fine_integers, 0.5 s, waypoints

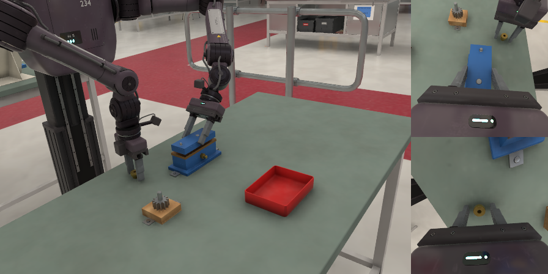R 399 -44 15, 0 0 -100, 99 -11 0, 48. L 472 133 83, 7 -68 -73, -100 -10 0, 54. Base. Camera 1230 -542 552, -66 63 -42, 71 70 -6
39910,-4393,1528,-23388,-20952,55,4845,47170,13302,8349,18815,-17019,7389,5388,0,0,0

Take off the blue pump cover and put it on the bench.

39961,-4419,3450,-23402,-20963,-4,4845,47206,13464,12859,18851,-16991,7432,4381,10,10,1
